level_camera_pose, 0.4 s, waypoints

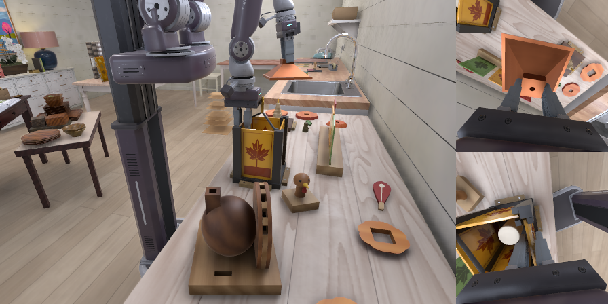R 37 261 705, 1 100 0, -95 1 32, 18. L 215 92 974, 13 99 -4, -4 5 100, 41. Base. Camera 406, -1 43 90, 100 3 0
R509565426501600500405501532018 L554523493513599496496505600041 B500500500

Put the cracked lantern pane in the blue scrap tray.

R509565426501600500405501531000 L554523493513599496496505600031
